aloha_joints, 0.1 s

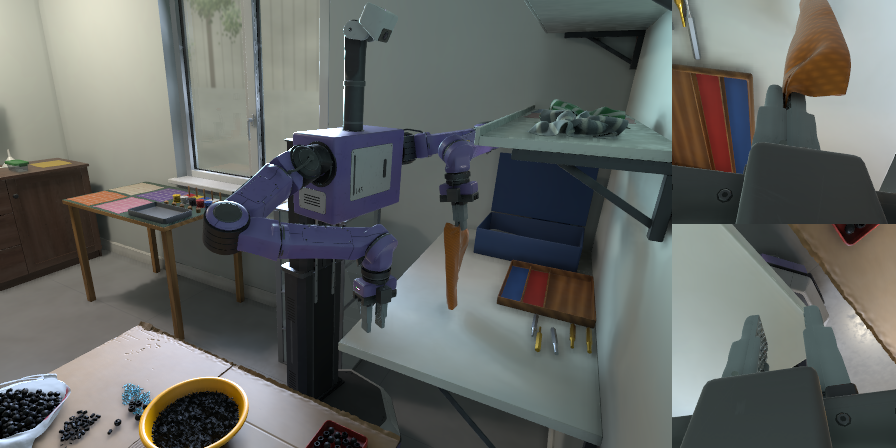R joints 34 74 120 134 -86 -99 106, 343 -255 92, 1 0 -100, -32 -95 0, 30. L joints 104 44 85 131 -58 -105 34, 383 95 269, 20 1 -98, -98 -6 -20, 4. Torso joints 819. Base. Camera 842 -967 651, -62 71 -33, 75 67 2
[1.811, 0.763, 1.481, 2.291, -1.012, -1.834, 0.596, 0.04, 0.602, 1.293, 2.102, 2.333, -1.507, -1.727, 1.853, 0.32, 0.819, 0.000, 0.000, 0.000]

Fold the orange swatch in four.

[1.885, 0.751, 1.461, 2.270, -0.948, -1.860, 0.724, 0.06, 0.600, 1.293, 2.100, 2.331, -1.510, -1.725, 1.851, 0.32, 0.820, 0.000, 0.000, 0.000]
